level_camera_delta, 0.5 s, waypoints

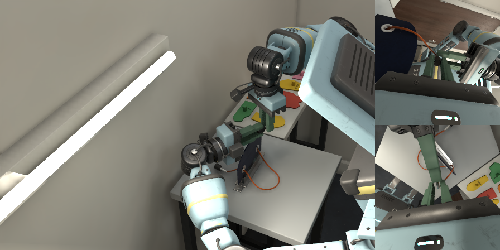R 156 795 967, 5 100 2, -47 0 88, 16. L 129 804 956, 88 -4 47, -3 -100 -2, 17. Base. Camera 969, -5 63 78, 100 9 0

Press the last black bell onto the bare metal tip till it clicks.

R521505512 L500502501501500499483 B500500500
